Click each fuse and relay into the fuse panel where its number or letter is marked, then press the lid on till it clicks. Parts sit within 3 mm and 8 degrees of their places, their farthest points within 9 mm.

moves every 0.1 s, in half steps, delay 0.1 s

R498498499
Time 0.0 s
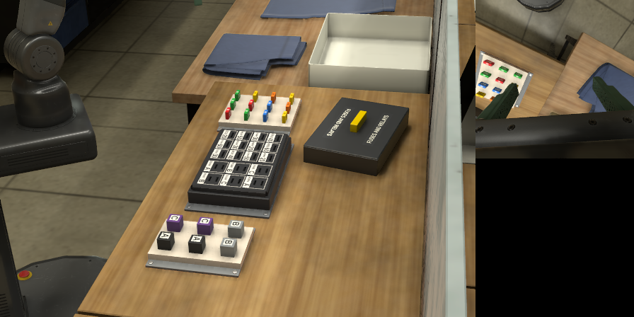C530 R461675768500600500468500595110e384584730

B504497500
B515489500
B527481500
B532477500
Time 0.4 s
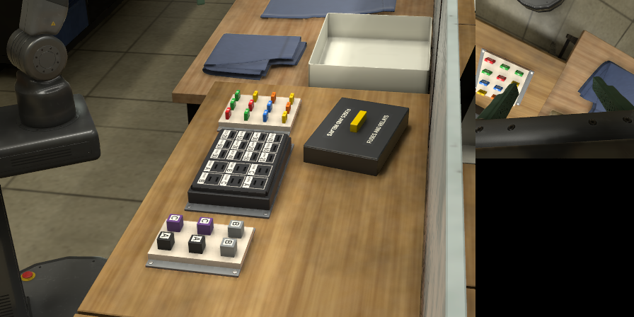C530 R465675767501600500468501595110e387584729

B528479500
B517488500
R493498501
hold
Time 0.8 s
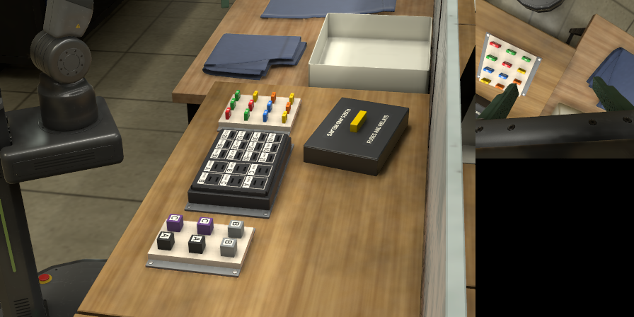C530 R479676763500600500469500595110e400584725

hold
hold
hold
hold
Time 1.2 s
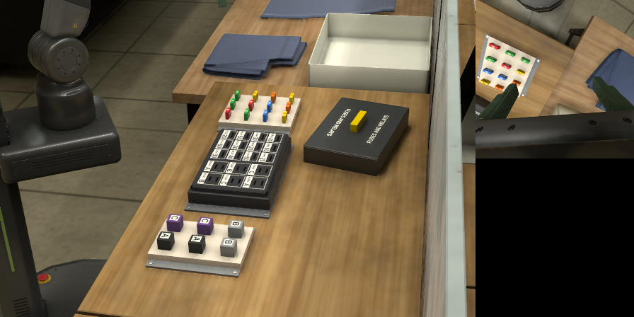C530 R477675763500600500468500595110e400584725

hold
R499506490500496500460
R502512480500490500460
R504522468500482500460
R503530458500476500500
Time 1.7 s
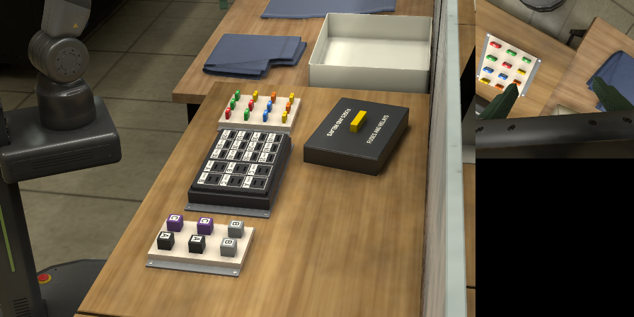C530 R478677761500600500465500594110e400584725

R504536447500472500460
R507540442501468498460
R508544440500468500460
R506544439500468500460
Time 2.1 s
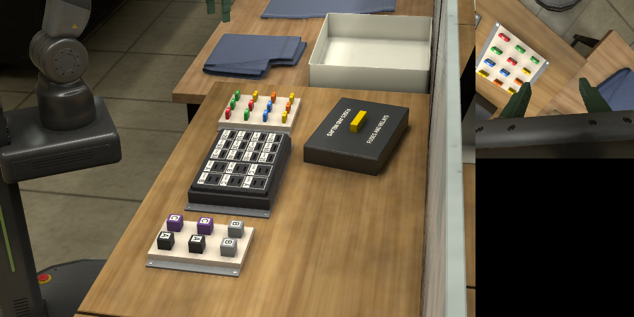C530 R479684752500600500449500586070e402584723

R506544439500466500468
R506542439498466499500
R506542439499466497500
R506544439500466500500
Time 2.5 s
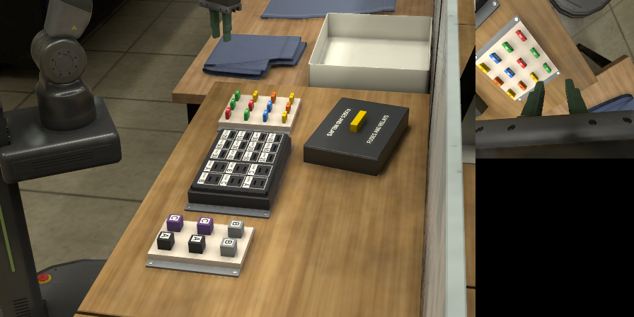C530 R481695737500600500426500567030e406585721

R508544440500468500500
R507546442500468500500
R506548444498466499500
R505550450498466499500
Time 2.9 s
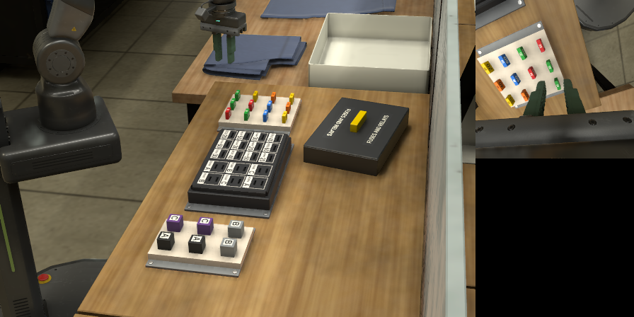C530 R483705724500600501411499547026e413587720

R502546463500472500500
R500540475500480500500
R500526488498486499500
R500514496499492497500
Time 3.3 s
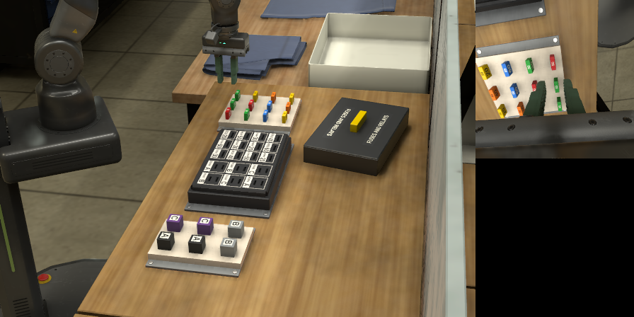C530 R484716715499600500404499527026e421590718

R498506499
R498502499500500500500
hold
R497498501
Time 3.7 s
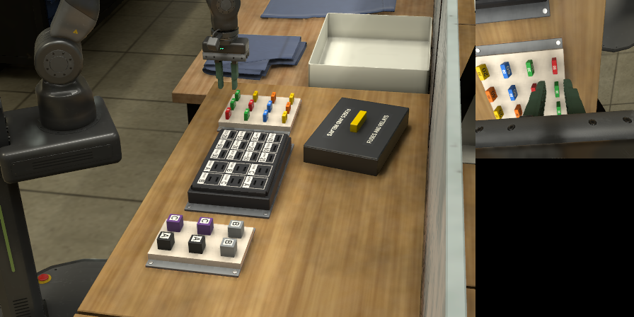C530 R484718715500600500403500523026e423590718

hold
hold
hold
R496496500
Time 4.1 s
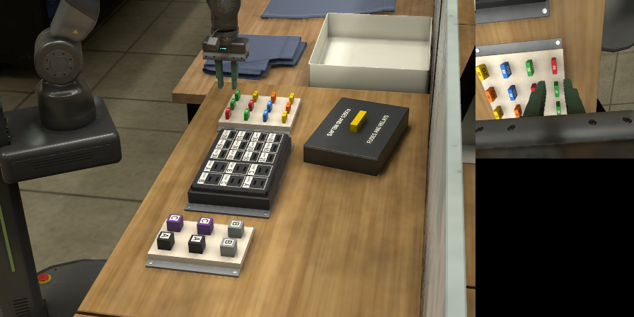C530 R484718715500600500403500523026e422590719

hold
hold
hold
R498516495
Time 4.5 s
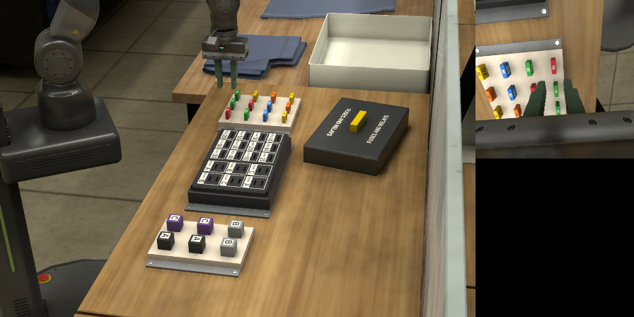C530 R484718715500600500403500523026e422590718

R499536490
R499554490500498500500
R498562492
R498556495
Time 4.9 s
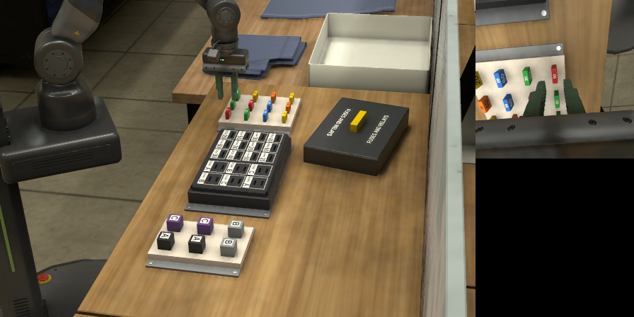C530 R484727713500600500403500522026e428593719

R496546498
R496532500
R497520501
hold
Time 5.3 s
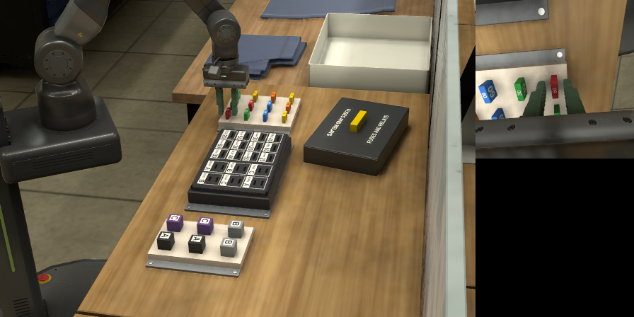C530 R483736712500600500402500522026e436598720

R500500500
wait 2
R497500501500500500474
hold
R498498499
hold
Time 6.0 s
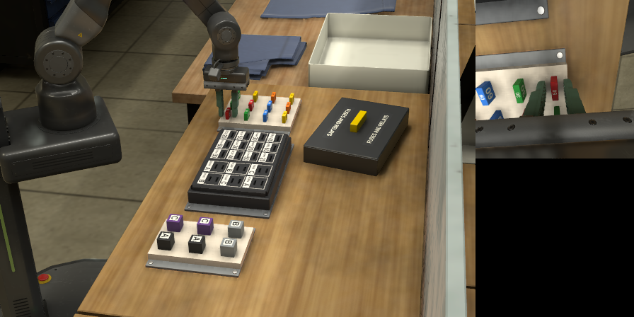C530 R484737713500600500402500522026e438598720

hold
hold
R497496501
R497484501
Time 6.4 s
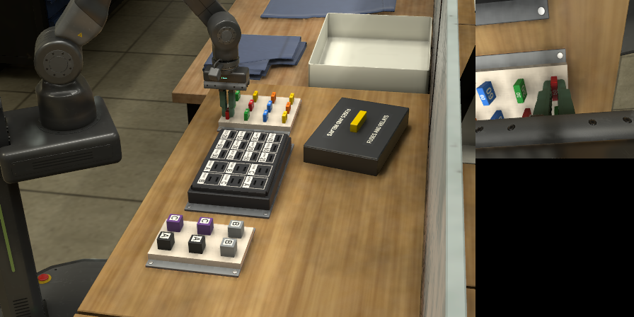C530 R484737712500600500402500522008e437598720

R499468497
R502450485
R505438466
R512444438
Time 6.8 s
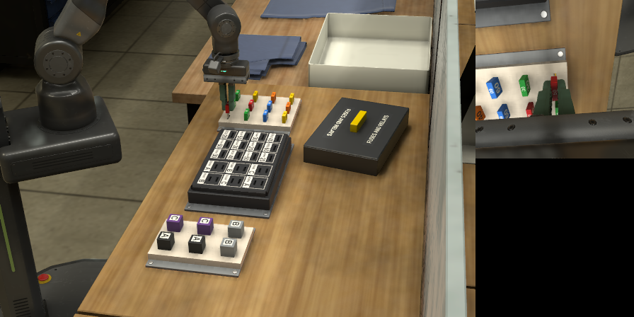C530 R484730711500600500402500522008e432595719

R520458415
R523474401
R523486396
R523494396
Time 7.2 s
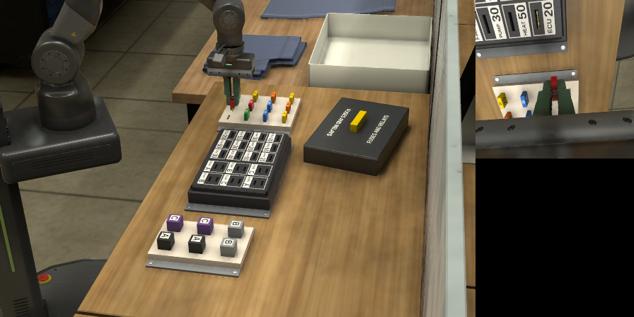C530 R488721694500600501402500522008e429593710

R523498396
R523500396
R525498397498502499500
R523498396
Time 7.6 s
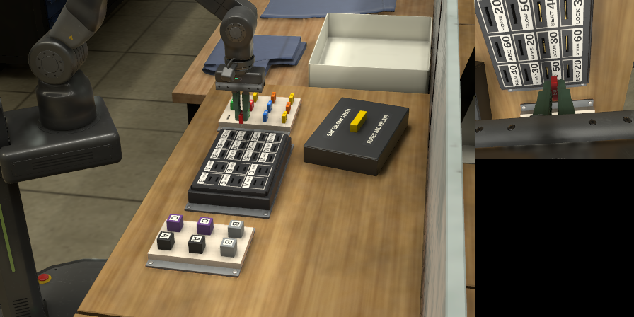C530 R494720670500600501402500522008e434596699

R521500400
R518504421
R510508448
R505512475
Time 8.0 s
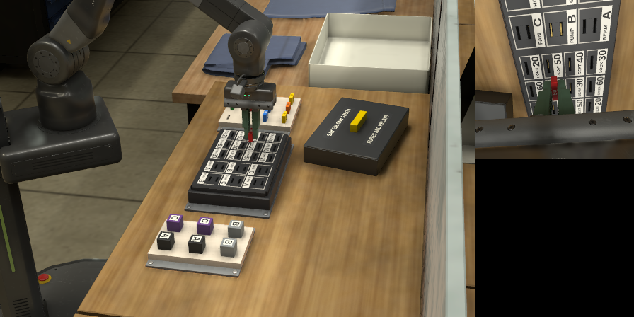C530 R499721649500600500403500523008e440602688

R499512493
hold
R499500502
hold
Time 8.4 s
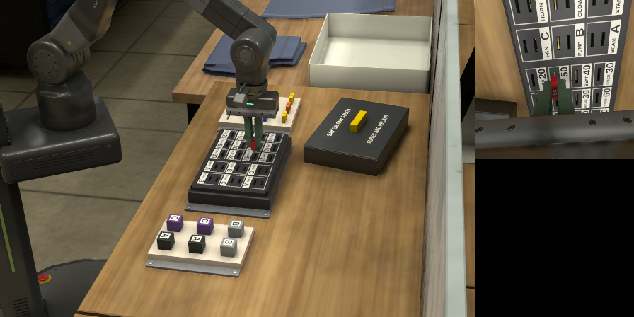C530 R500723646500600500403500523008e442604685

hold
R496508503
R496518503
R496520503
R497518501
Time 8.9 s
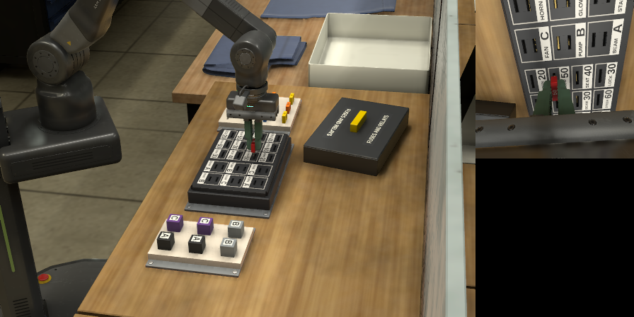C530 R500725646500600500403500523008e443605685

R499516502
R497518501
R497522501
R497522501
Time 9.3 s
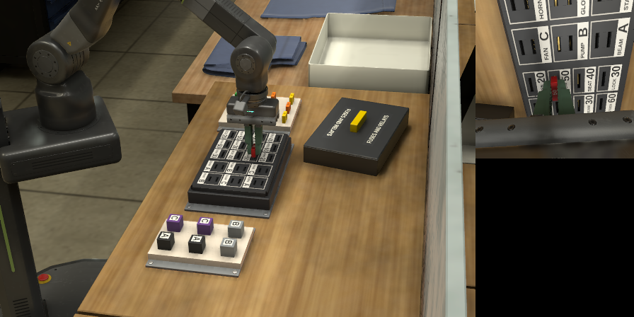C530 R500728646500600500403500523008e444606684

R497526501
R497530501
R499532502
R496530503
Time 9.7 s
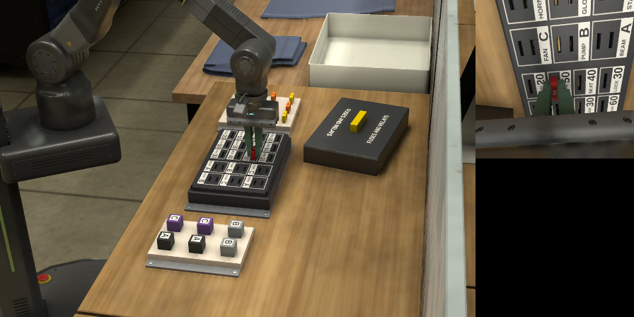C530 R500730646500600500403500523008e445607684

R496532503
hold
hold
R497514501
R497500501
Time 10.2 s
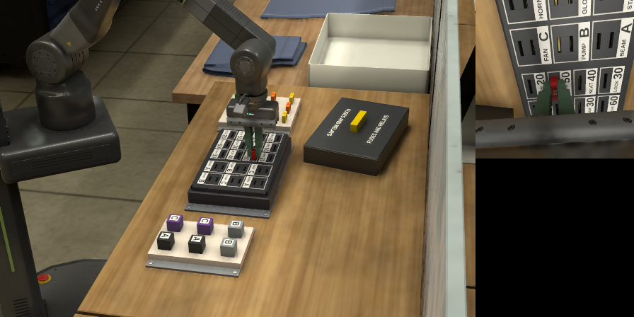C530 R500730646501600500403501523008e445607684

R497496501
hold
hold
R497496501501500498514
hold
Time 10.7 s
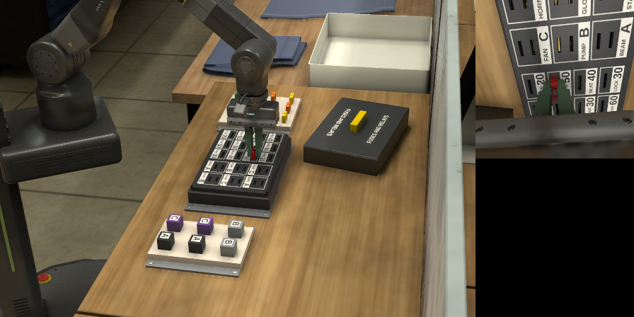C530 R500730646500600500403500523008e445607684

R497496501500500500500
hold
R498498504
hold
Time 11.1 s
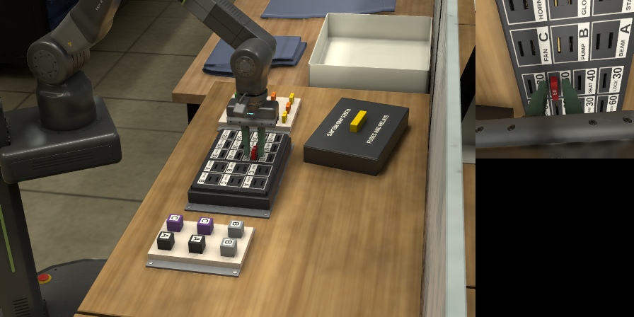C530 R500729646500600500403500523022e444606684

R499490502
R497476501
R496464516
R494460540
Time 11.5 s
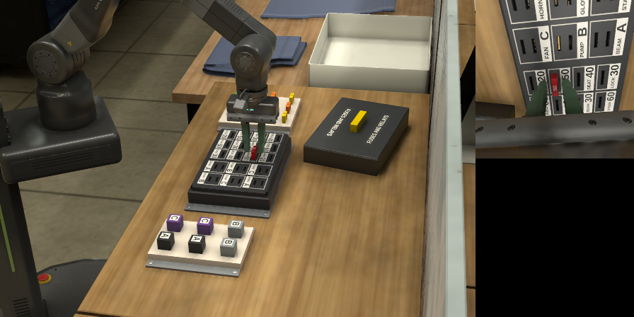C530 R500726646500600500403500523022e443605685

R495466568
R493482592
R490494604
R491498607
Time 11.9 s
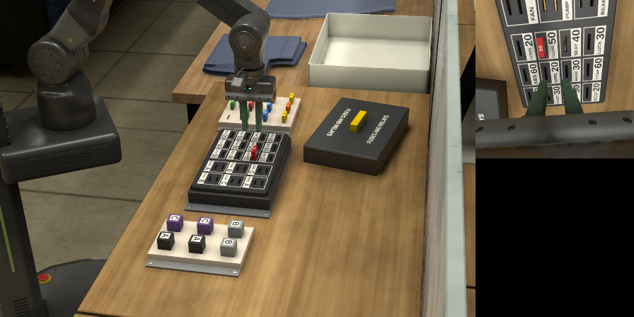C530 R498720663500600500403500523022e438600693

R492498605
R492498605
R491502607
R491508607
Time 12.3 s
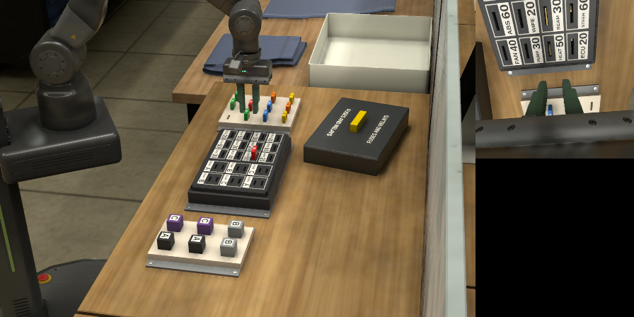C530 R497720686500600500403500523022e435596705

R492522601
R492542589
R494556565
R496560532
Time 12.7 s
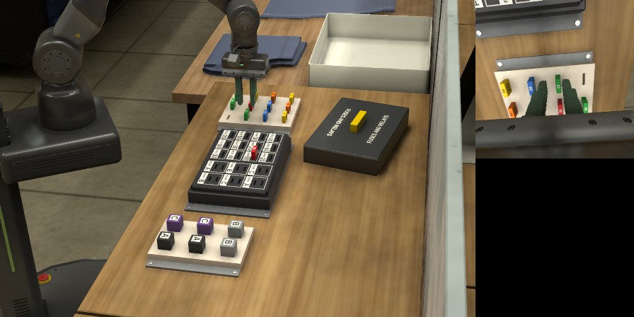C530 R496727707500600500403500523022e436597715

R499550511
R499532502
R498516499
hold
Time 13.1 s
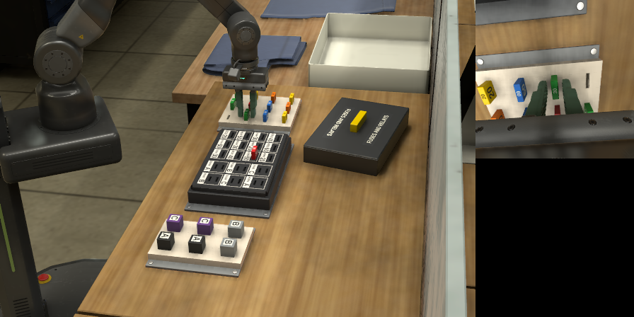C530 R496737710500600500403500523022e443602719

hold
R497498501
hold
R497498501500500500478
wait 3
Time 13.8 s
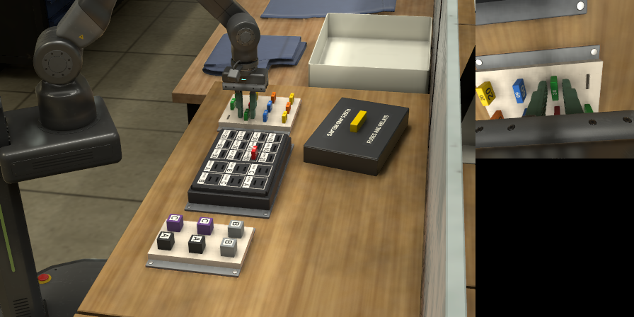C530 R496737710500600500403500523022e443602719

hold
hold
R498492499
R498478499
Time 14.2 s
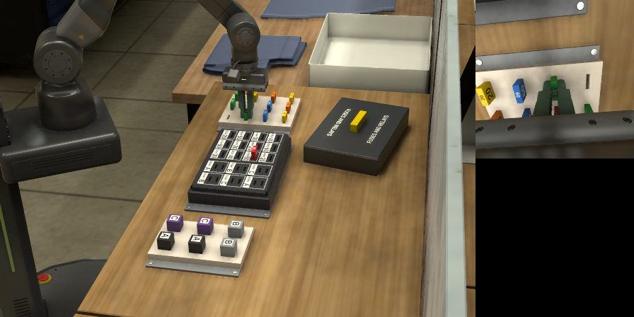C530 R496737710500600500403500523008e443602719

R497460494
R494444483
R488440459
R482448433
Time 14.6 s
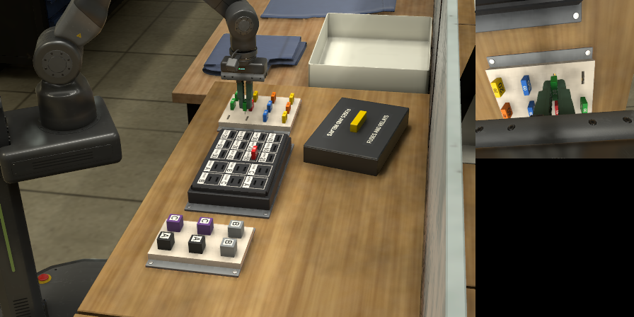C530 R495727707500600500403500523008e438598717

R478464415
R475478409
R474488406
R474494403
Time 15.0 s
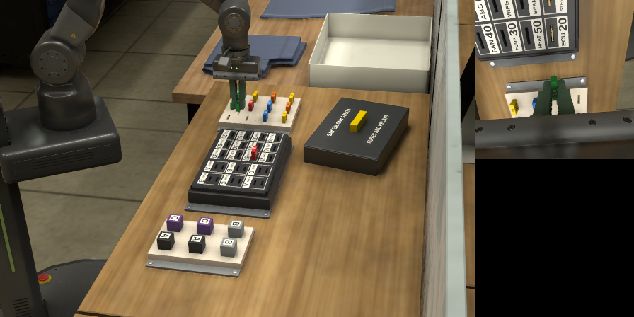C530 R490720688500600501403500523008e431594708

R474498403
R475498404
R474500406
R474504406
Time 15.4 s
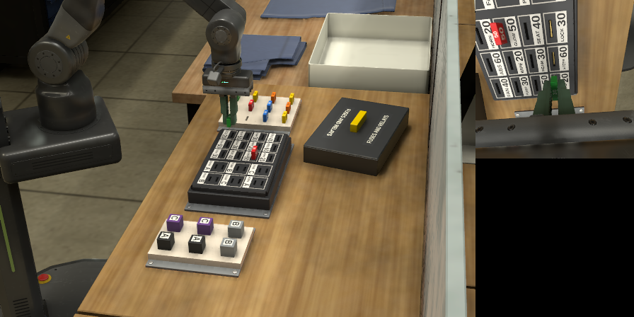C530 R486720669500600501403500523008e429594698

R478512419
R484522446
R492524473
R498518492
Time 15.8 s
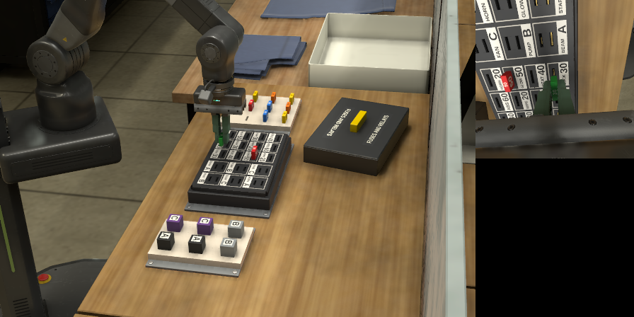C530 R481723651500600501403500523008e431596689

R498510499
hold
hold
hold
R498506504
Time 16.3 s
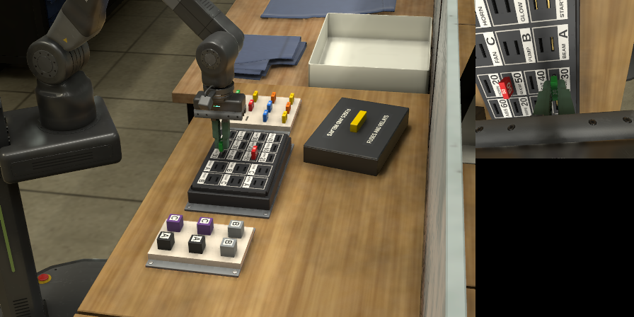C530 R481726650500600500403500523008e433597687

R500516504
R501518503
R498518504
R499520502
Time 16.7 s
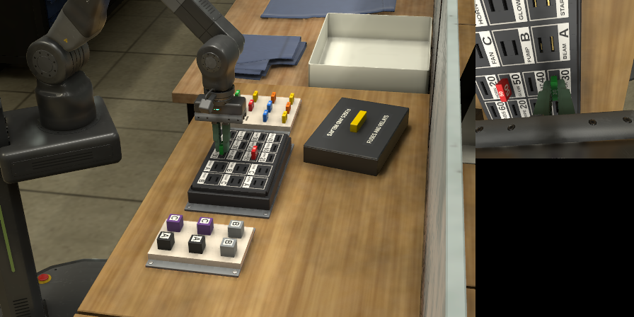C530 R481728650500600500403500523008e434599687

R499524502
R499528502
R499530502
R499528502
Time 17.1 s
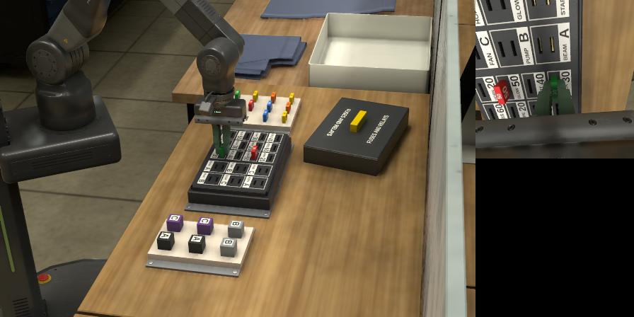C530 R481730650500600500403500523008e435599687

hold
R499516502
R498500504
R498498504
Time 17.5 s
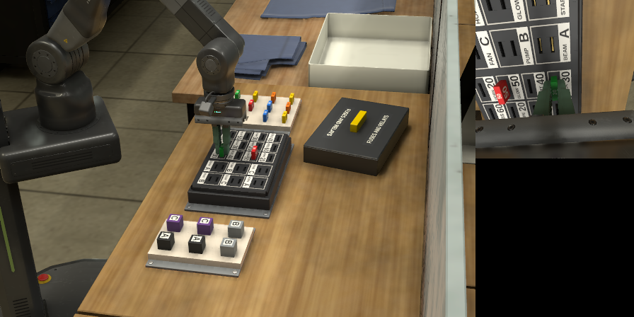C530 R481730650500600500403500523008e435599686

hold
hold
R497496501500500500514
hold
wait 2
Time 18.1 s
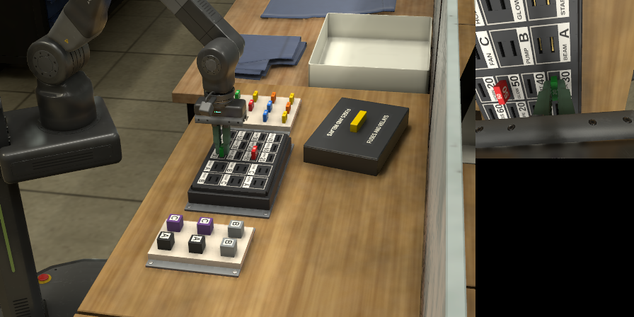C530 R481730650500600500403500523008e435599687

R499498502
R499500502
R499492502
R497478501
R504464514
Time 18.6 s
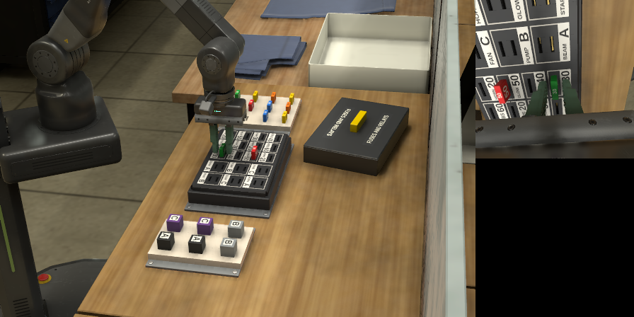C530 R481729650500600500403500523022e435599687

R515458536
R526464560
R535478581
R540492593
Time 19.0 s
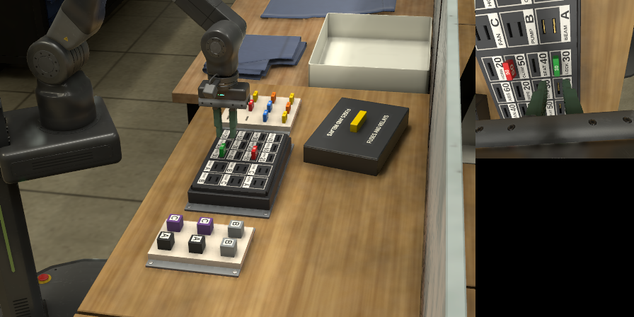C530 R485721658500600500403500523022e431595693

R544498595
R544500595
R541500596
R542502594
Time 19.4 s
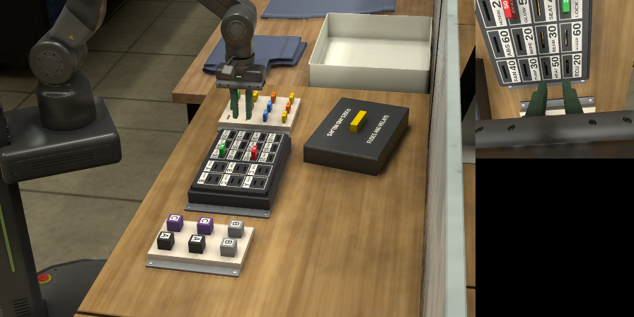C530 R494720678500600500403500523022e434596703

R542508594
R540522588
R535542581
R527554558
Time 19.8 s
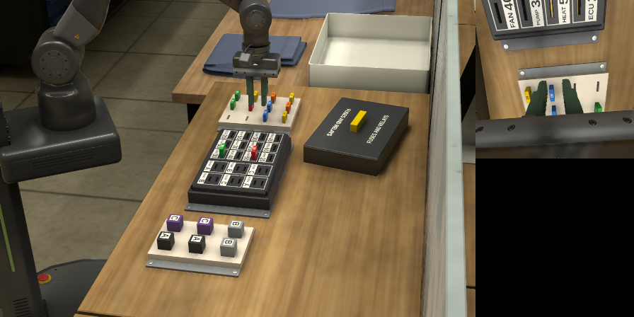C530 R504723699500600500403500523022e439599712

R511560529
R502550508
R497532501
R498514499
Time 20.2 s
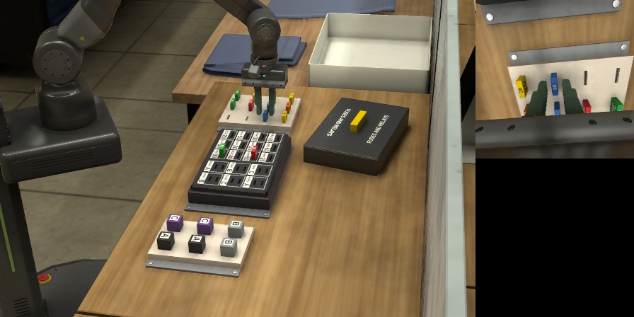C530 R508735707500600500403500523022e448606717

R498504499
hold
hold
hold
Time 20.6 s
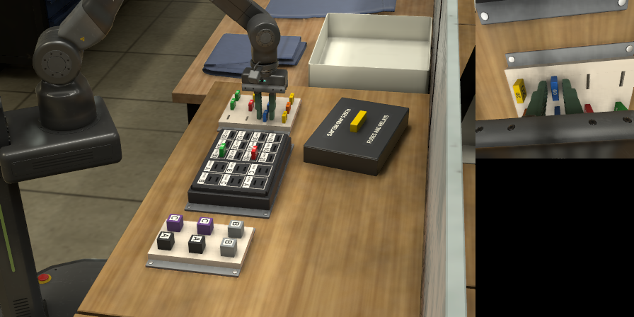C530 R508737707500600500403500523022e450607717

R497498501500500500478
hold
hold
hold
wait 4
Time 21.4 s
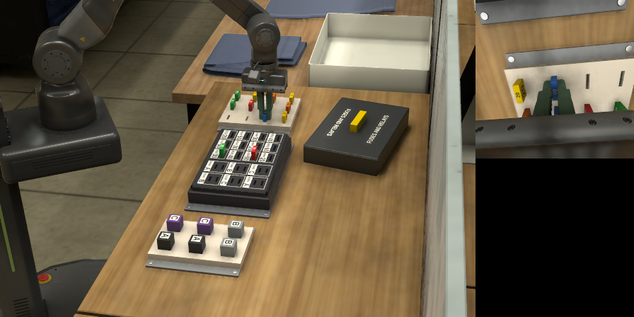C530 R508737707500600500403500523008e450607717

R498492499
R498478499
R499458493
R499442481
R500440459
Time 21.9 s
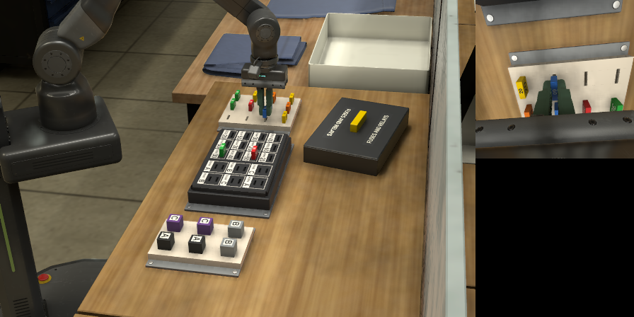C530 R508732706500600500403500523008e447605716

R504448431
R506464410
R506478403
R505488400
